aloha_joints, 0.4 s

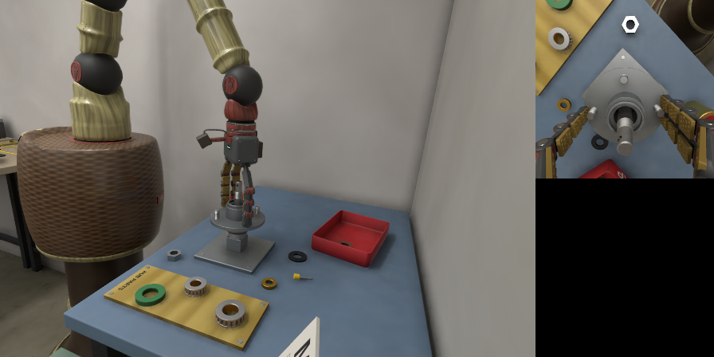R joints 33 17 36 94 0 33 -56, 479 -291 107, -1 0 -100, -39 92 0, 107. Torso joints 288. Base. Camera 522 -939 378, 3 96 -28, 100 -2 6
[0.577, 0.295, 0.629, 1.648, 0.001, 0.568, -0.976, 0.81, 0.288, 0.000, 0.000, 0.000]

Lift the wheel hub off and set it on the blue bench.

[0.577, 0.273, 0.616, 1.656, 0.005, 0.594, -0.979, 0.74, 0.289, 0.000, 0.000, 0.000]
